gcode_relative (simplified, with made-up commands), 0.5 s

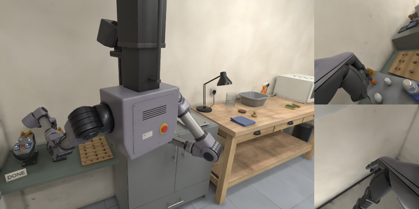R 236 -423 385, 2 -73 68, 82 40 41, 96, tips 15 -12 123, 26 105 124, 5 106 125, -16 106 122, -40 102 103. L 718 198 198, 24 -24 -94, -66 67 -34, 0, tips 21 -44 80, 20 -47 124, 5 -43 74, -11 -40 66, -27 -37 60. Base. Camera -567 438 813, 69 -64 -34, -67 -74 3

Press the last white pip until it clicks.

T2 G91 G1 X1.1 Y-0.4 Z15.6
T2 M100 (index) 0.0 -1.5 1.1
